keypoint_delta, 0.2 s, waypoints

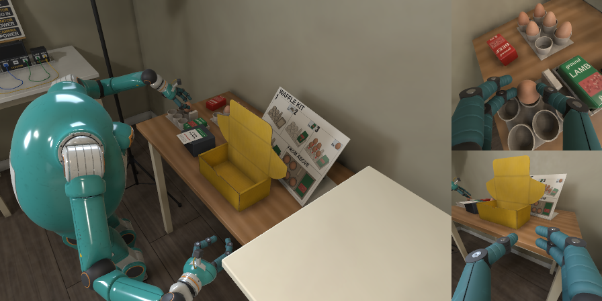R -20 805 576, 47 12 87, 88 -9 -46, 28, tips 0 -23 145, 12 22 147, -12 22 147. L -195 832 1419, 67 71 20, 9 19 -98, 33, tips 0 24 145, 12 -32 147, -12 -22 147. Base. Camera 916, 0 62 78, 100 0 0

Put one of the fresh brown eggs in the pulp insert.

R499500501497501501505500497t500500500i500500500m500500500 L500531501498497514501503483t500491497i500499500m500514495 B500500500
